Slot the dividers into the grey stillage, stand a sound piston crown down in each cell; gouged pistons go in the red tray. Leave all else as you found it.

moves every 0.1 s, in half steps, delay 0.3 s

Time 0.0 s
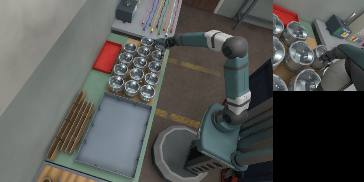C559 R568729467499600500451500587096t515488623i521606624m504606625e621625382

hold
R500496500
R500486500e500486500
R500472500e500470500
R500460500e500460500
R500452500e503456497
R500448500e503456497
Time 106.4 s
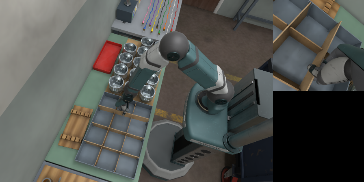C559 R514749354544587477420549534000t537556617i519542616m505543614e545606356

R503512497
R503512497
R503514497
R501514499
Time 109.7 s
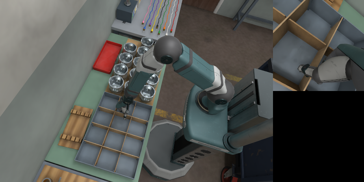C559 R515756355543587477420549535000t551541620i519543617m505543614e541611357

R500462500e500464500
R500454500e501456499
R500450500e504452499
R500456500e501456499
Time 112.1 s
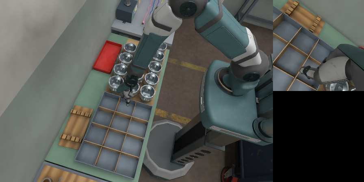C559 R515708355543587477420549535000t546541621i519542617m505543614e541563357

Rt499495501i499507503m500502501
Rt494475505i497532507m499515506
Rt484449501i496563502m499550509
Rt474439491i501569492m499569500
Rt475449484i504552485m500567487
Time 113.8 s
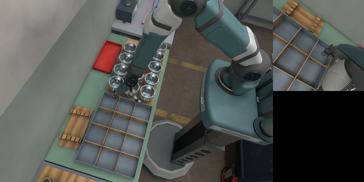C559 R515707355543587477420549535096t521477618i524618615m504625616e541563357

Ri500492503m500498503
Rt499502500i499492503m500501501
Ri499493503m500503500
Ri499492503m500504500
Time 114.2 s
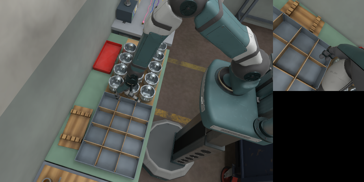C559 R515707355543587477420549535096t515488623i524609620m504620620e541563357

Rt500502501i500491502
R508504506500502503500t500505501i500490502m500503500
R518510514501504504500t501507501i499491501
R537526531502508511500t501506501i499492502
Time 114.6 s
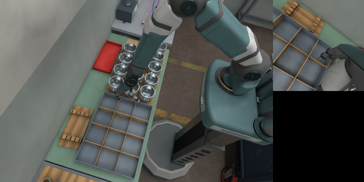C559 R515707355543587477420549535096t514490623i523599623m504623622e541563357

R559542549506512522500t501504501i499492501
R576554563509518527500i500491501
R583560570512522527500i500490500
R587564572514524528500t500501500i499491500
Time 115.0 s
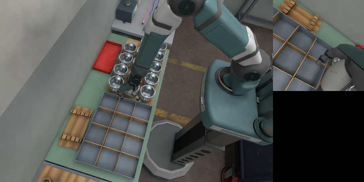C559 R519710358538589476419545538095t515497624i522588625m504626622e541564360

R587564572517526528500i499491500
R585560569517526525500i499492500
R581558565519528521500i500491499
R561544549515522516500i500494499
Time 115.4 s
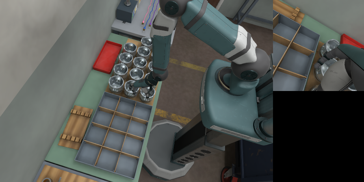C559 R536724373516597480419524553087t515499625i522576626m504626622e539579377

R540528532512514510500
R520514516
hold
hold
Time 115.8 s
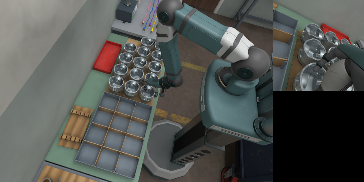C559 R551735386497599490429505570081t515499625i521566626m504626622e545602396

hold
R494522505
R488544511
R491552508
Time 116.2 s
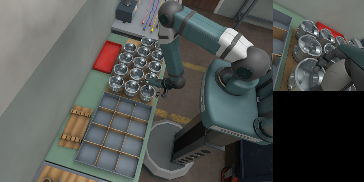C559 R553737388495600493430501572081t515499625i521565625m504626622e547606399

R497550503
R500530500
R500508500
hold
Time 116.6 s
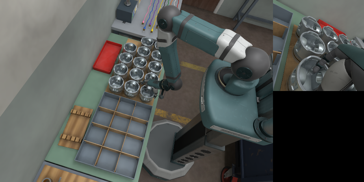C559 R551745389495600493430501572081t515499625i521565625m504626622e547613399

hold
Rt500510500i500504500m500469504
hold
Rt500510500m500482502
Rt500505500i500496499m501495501
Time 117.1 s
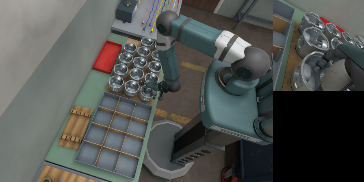C559 R551749389495600493430501572081t515499625i521565625m504626622e547616399

Rt500518500i499488497m501492501
Rt501528499i499483495m501487502
Rt501530498i499486495m501485502
Ri500491497m501482502
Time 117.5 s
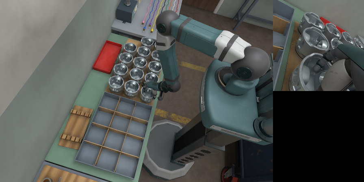C559 R551749389495600493430501572073t515501624i521568625m503611624e547616399

Rt500527497m501481503
Ri500499500m501480503
hold
hold
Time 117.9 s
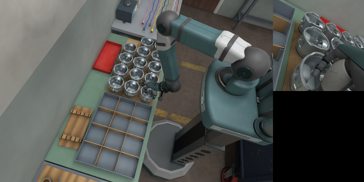C559 R552749389495600493430502572061t516506625i520550620m503614623e547617399

R497486503
R497466503
R500432503t498524498m502478503
R501398501
R503388500
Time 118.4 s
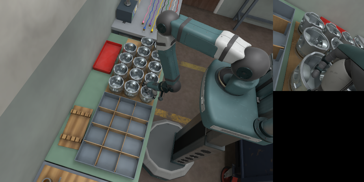C559 R551748389495600493430502572060t517507625i520549620m503615623e547616399

R500396497
R489426488501494501500
R474460472501486501500
R454484447500474500500
